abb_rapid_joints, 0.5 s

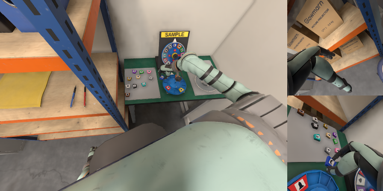R joints 2 57 -7 116 77 -68 14, 406 -326 373, 0 1 -100, 87 50 0, 11, tips 13 22 104, 13 54 106, 6 38 52. L joints -29 16 -20 89 -19 -20 45, 177 243 81, 0 0 -100, -100 0 0, 81, tips 13 10 103, 18 -89 104, 3 -90 105. Torso joints 270. Base. Camera 101 -30 903, 39 -22 -89, -42 -91 4
T_ROB_R: MoveAbsJ [2.0,56.7,-7.4,115.6,77.1,-67.7,13.9], vmax, fine, tool0;
T_ROB_R: g_MoveTo 11.1;
T_ROB_R: Set_thumb [13.1,22.1,104.2];
T_ROB_R: Set_index [13.4,53.7,105.6];
T_ROB_R: Set_middle [5.5,38.0,52.3];
T_ROB_L: MoveAbsJ [-29.1,15.8,-20.2,88.6,-19.3,-20.2,44.9], vmax, fine, tool0;
T_ROB_L: g_MoveTo 80.6;
T_ROB_L: Set_thumb [12.7,10.4,103.3];
T_ROB_L: Set_index [17.8,-89.0,104.3];
T_ROB_L: Set_middle [3.4,-89.5,105.2];
Set_torso [269.6];
Set_base [0.0,0.0,0.0];

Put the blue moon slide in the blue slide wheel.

T_ROB_R: MoveAbsJ [-3.0,49.6,0.2,116.4,53.4,-78.5,53.4], vmax, fine, tool0;
T_ROB_R: g_MoveTo 0.0;
T_ROB_R: Set_thumb [14.0,33.6,101.3];
T_ROB_R: Set_index [14.2,42.6,101.5];
T_ROB_R: Set_middle [5.5,38.0,52.2];
T_ROB_L: MoveAbsJ [-29.0,15.6,-20.2,88.3,-19.4,-20.0,44.9], vmax, fine, tool0;
T_ROB_L: Set_thumb [12.8,10.3,103.3];
T_ROB_L: Set_middle [3.4,-89.5,105.3];
Set_torso [270.6];
